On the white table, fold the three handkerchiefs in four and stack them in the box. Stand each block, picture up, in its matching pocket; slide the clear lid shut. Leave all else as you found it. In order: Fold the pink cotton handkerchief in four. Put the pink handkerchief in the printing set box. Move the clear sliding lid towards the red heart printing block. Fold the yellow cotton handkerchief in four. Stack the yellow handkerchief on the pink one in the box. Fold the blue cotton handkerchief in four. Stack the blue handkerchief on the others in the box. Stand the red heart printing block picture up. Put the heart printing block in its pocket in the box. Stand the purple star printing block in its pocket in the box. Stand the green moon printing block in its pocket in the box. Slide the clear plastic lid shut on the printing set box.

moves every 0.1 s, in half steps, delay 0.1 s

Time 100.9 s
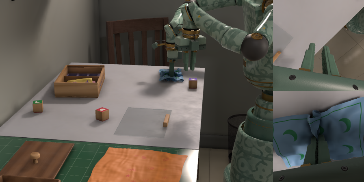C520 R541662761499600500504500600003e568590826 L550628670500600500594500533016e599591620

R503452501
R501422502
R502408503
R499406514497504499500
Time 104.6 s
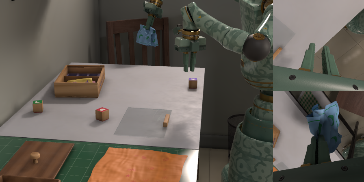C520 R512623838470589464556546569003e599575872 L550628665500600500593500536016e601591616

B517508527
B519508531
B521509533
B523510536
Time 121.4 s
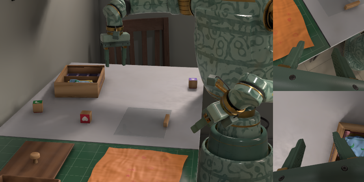C520 R478628690500600500405500468058e484578761 L548637552453571552574500567057e625610573

B503507473
B504510462
B506512452
B507514443
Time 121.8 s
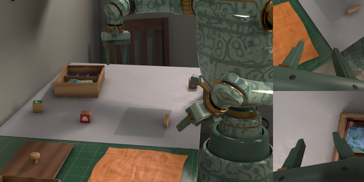C520 R479628698500600500403500477058e489578768 L536637555457571556580500560057e617610569

B508515435
B509517429
B510519424
B510520421
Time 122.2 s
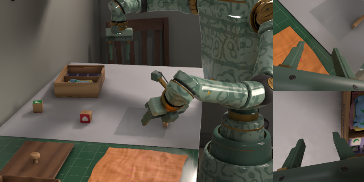C520 R482628716500600500400500496058e505578782 L510637565469571564590500543057e594610563

B510519419
B511519420
B511519421
B510519424
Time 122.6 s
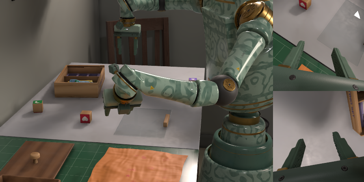C520 R491628737500600500402500520058e529578795 L482637583485571569598500521057e563610562

L502500499 B509517429
B508516436
B507514444
B506512452
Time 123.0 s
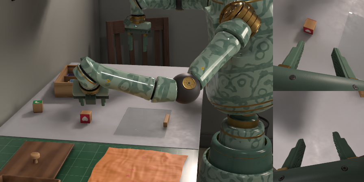C520 R502628752500600500408500539058e552578802 L462637603500571571600500501057e537610567

B504509462
B503506473
B502504485
hold
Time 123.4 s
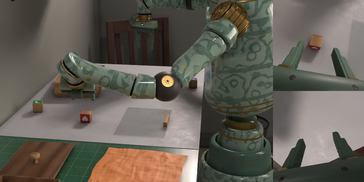C520 R509628760500600500413500549058e567578803 L454637616507571570600500490057e521610572

hold
hold
hold
hold
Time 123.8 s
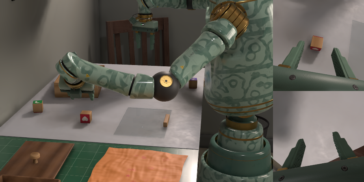C520 R509628759500600500413500549058e566578803 L454637615507571570600500490057e521610572

hold
L502522508
L502546515
L503566521
L503572526
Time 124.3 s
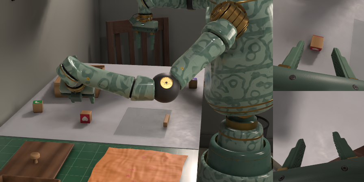C520 R509628759500600500413500549058e566578803 L454642617507571570599500490057e522612574

L503564526
L503548521
L502536520
L501528518
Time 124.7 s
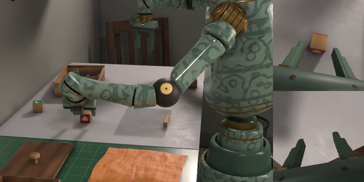C520 R509628759500600500413500549058e566578803 L455656623507571570599500490057e523618580

L501516511
L502506503
hold
hold
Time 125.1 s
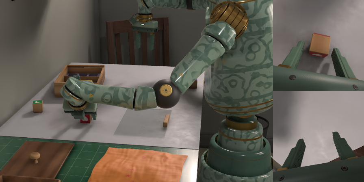C520 R509628759500600500413500549058e566578803 L455659625507571570599500490057e523619581

L500498500500500500467
hold
hold
hold
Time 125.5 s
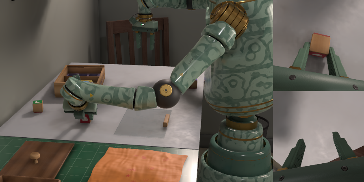C520 R509628759500600500413500549058e566578803 L455659625507571570599500490035e523619581

L503496501
L503478501496500500500
L504462503485498502500
L502460503457498505500
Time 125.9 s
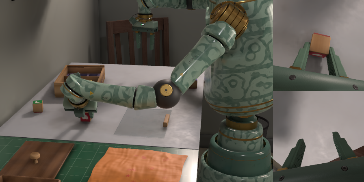C520 R509628759500600500413500549058e566578803 L455655625506574567600500490035e523618579

L503472505430500507500e476470497
L502480503413500507500e459462516
L504484503406500509500e448456534
L503494501405498507500e445458553
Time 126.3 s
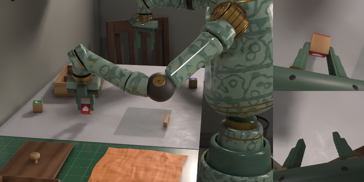C520 R509628759500600500413500549058e566578803 L455651625502597522599500490035e519613580

L503504501405498507500
L502516503406498509500e445450583
L502520503411500508500e449440590
L502518499429500508500e463450585
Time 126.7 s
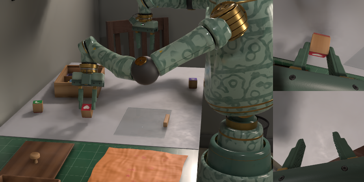C520 R509628759500600500413500549058e566578803 L455652626495585448599500490035e505600598

L502516499452500504500e479472569
L503524501476498502500e495498544
L503532501e505514525
L503522501
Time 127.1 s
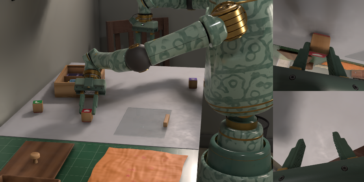C520 R509628759500600500413500549058e566578803 L455656625493570429600500491035e502597608

hold
hold
hold
L504508500
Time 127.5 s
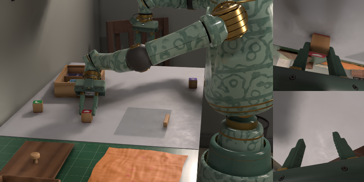C520 R509628759500600500413500549058e566578803 L455656625493570429600500490035e503598610

L504504500
L503502501
hold
hold
hold
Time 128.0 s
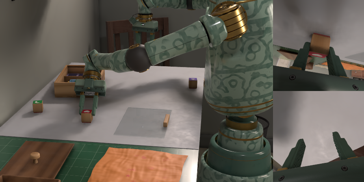C520 R509628759500600500413500549058e566578803 L455656625493570429600500490035e502598609

L503502501502500499523
hold
hold
hold
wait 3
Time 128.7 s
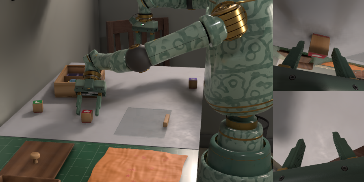C520 R509628759500600500413500549058e566578803 L455656626493571430600500490058e503598609

hold
L502486503
L504464511e484460500
L504442516506500499500e478432489
L503428514517500497500e482426471
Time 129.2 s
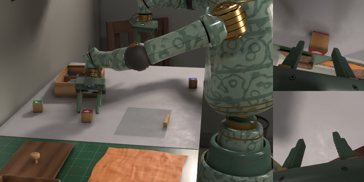C520 R509628759500600500413500549058e566578803 L455653627493571430600500490058e501595609

L504434503537500496500
L501454486562500493500
L497468474576500492500
L496472472577500494500
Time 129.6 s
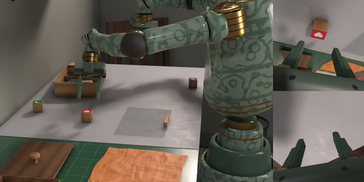C520 R509628760500600500413500549058e566578803 L456641628495587451600500490058e500584595

L496474477564500496500
L497478483546500497500
L497486490527500499500
L500496496511500499500
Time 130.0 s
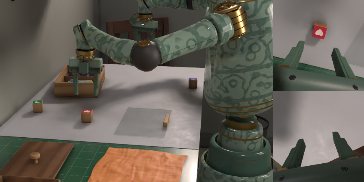C520 R509628759500600500413500549058e566578803 L455636623499600495600500490058e508587575

hold
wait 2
L500498500
L501504502
L501530506
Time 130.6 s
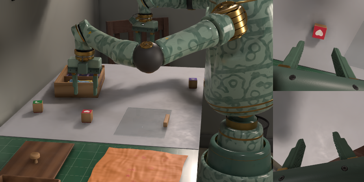C520 R509628759500600500413500549058e566578803 L455636622500600500600500491058e509588574

L501560513500498500500
L500572516
L500568512
L501556506
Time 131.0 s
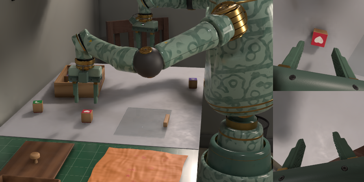C520 R509628759500600500413500549058e566578803 L455646625500600500600500491058e509593576

L501546502
L500526500
hold
hold
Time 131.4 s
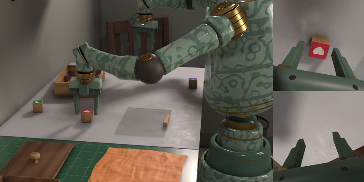C520 R509628759500600500413500549058e566578803 L455656625500600500600500491058e510598578

hold
L502498499500500500466
hold
hold
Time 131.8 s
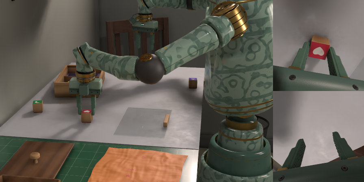C520 R509628759500600500413500549058e566578803 L455656625500600500600500491035e510598578

hold
L500494500
L500470500
L502442495500496500500
L502422471500486500500
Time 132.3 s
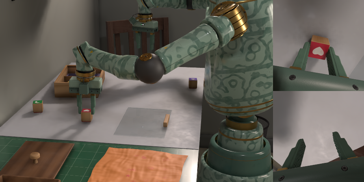C520 R509628759500600500413500549058e566578803 L455654625500600500600500491035e510597578

L504418441500474500500
L502430405502462499500
L500450381502454499500
L501470369501450497500
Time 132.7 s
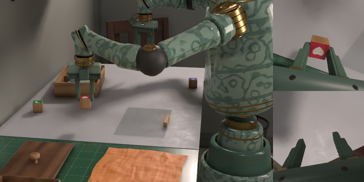C520 R509628759500600500413500549058e566578803 L455637610499600500599501513035e515586565

L499482366499450498500
L499490366500450500500
L500494365500452500500
L500494368500454500500
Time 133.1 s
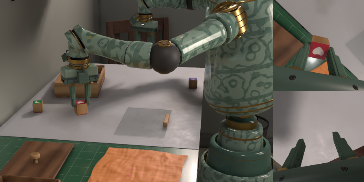C520 R509628759500600500413500549058e566578803 L455634582500600501588500548035e524582554

L498492377500458500500
L500494406498468501500
L500496438498478501500
L500498468498488501500
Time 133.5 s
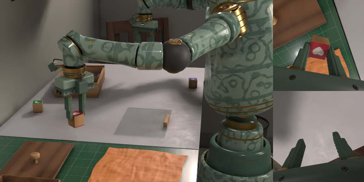C520 R509628759500600500413500549058e566578803 L455633559500600501571500570035e527580550

hold
L500498500
hold
hold
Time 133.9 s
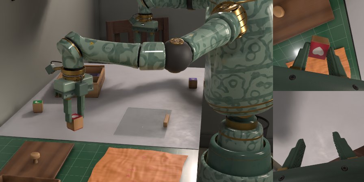C520 R509628759500600500413500549058e566578803 L455632557499600500569500573035e528580550

hold
B500499497
B501498490
B502495479
B504492468
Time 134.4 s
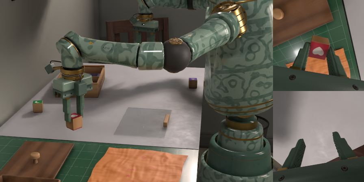C520 R511628762500600500414500550058e570578805 L453632560499600500570500571035e524580554

B505489458
B505487448
B505485439
B506483432
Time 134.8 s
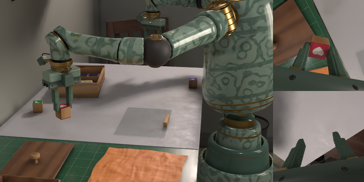C520 R521628776500600500420500560058e583578812 L440633582500600500578500563035e512580566

B507481427
B508480423
B508480420
B507480419
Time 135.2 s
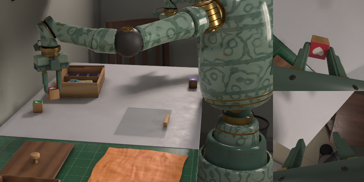C520 R548628803500600500436500577058e622578823 L423632634500600500591500542035e487580606

B507480420
B507480422
B507481426
B507483431
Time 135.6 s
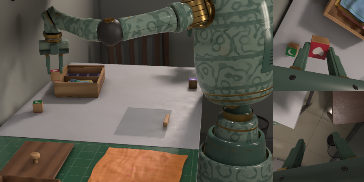C520 R580628821500600500456500590058e656578824 L419632686500600500598500520035e474580644

B506485438
B505486447
B505488456
B504491466
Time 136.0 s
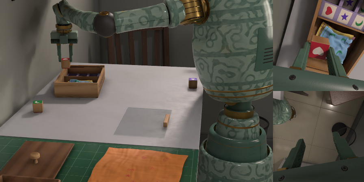C520 R603628829500600500471500596058e675578821 L423632721500600500600500504035e471580666

B503495476
B501498488
hold
hold
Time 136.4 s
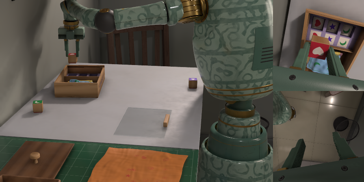C520 R615628832500600500478500598058e686578818 L427632738500600500600500497035e471580679

hold
hold
L500522521514500513500
L501544538528500526500
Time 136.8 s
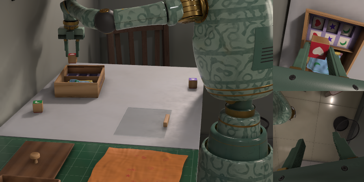C520 R615628832500600500478500598058e686578818 L427632738500600500600500497035e471580679

L502558536527500524500
L501558522519500517500
L495548512509500509500
L490532506
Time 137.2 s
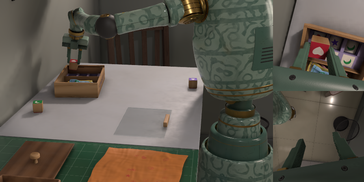C520 R615628832500600500478500598058e686578818 L427645744484597517599517499035e472585673

L492518502503500501500
L497512499
L500506491
L501502486
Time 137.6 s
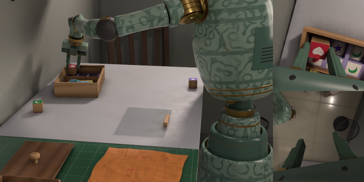C520 R615628832500600500478500598058e686578818 L425649745483597518598518499035e473586673

L507500487
L510500494497500499500
L506504499488500491500
L499506503480500481500
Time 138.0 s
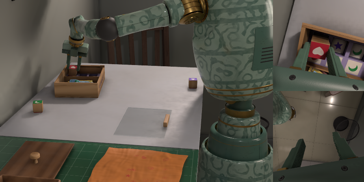C520 R615628832500600500478500598058e686578818 L426649743484597517599517499035e473586673

L494508506476500477500
L494508506478500480500
L495510503487500489500
L498512501
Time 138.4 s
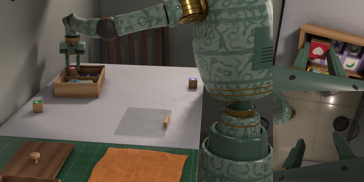C520 R615628832500600500478500598058e686578818 L426650744499600501600501497035e472588688

L499512498500500500500
hold
hold
L499502498505500504500
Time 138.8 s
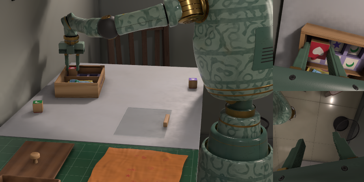C520 R615628832500600500478500598058e686578818 L426650744500600500600500497035e472588689

L502494499509500509500
L501492497518500515500
L502492499521500518500
L503496498514500513500
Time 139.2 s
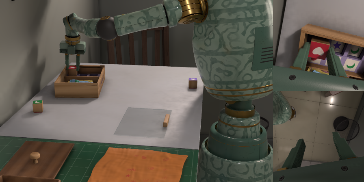C520 R615628832500600500478500598058e686578818 L426650744493600506600507497035e472588682

L502504499
L503506501
L504502500
L504500495
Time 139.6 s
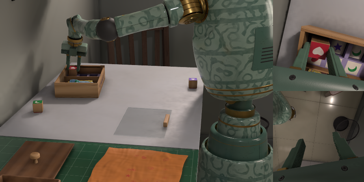C520 R615628832500600500478500598058e686578818 L426651744488598513599512498035e472588677

L503500494498500497500
L499504498487500489500
L497508502478500485500
L496508505483500489500
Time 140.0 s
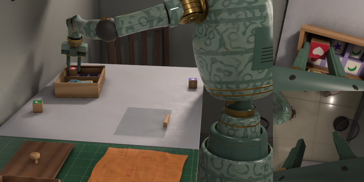C520 R615628832500600500478500598058e686578818 L426651743491599509600509498035e472588679

L497506504492500493500
hold
hold
hold
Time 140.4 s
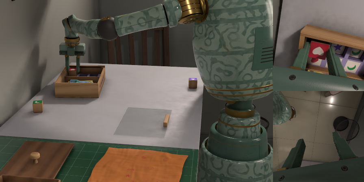C520 R615628832500600500478500598058e686578818 L426652744498600501600502497035e472589687

L500500500498500501510
L500500500498500501506
hold
hold
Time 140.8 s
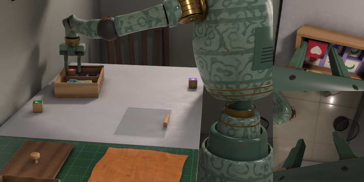C520 R615628832500600500478500598058e686578818 L426653744497600500600503497041e473589688

L503498498
L503496498
L503486498
L502468499
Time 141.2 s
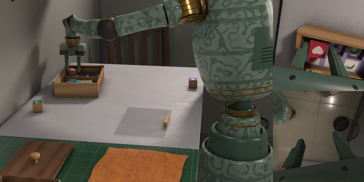C520 R615628832500600500478500598058e686578818 L426651744497600500600503497041e472589687

L514452501502504499500
L537444505503512498500
L567452506504522495500
L602472510507534492500
